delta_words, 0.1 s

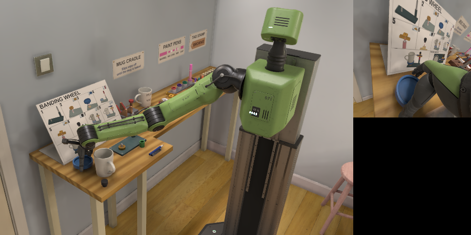R -363 859 1168, -14 99 -2, -15 0 99, 96, tips 15 -13 123, 23 105 124, 6 106 126, -10 41 66. Base. Camera 892, 2 47 88, 100 -5 0

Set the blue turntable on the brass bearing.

R right 0 tipaway 0 close 2t500507501i500494501m500497499r500500500 B500500500
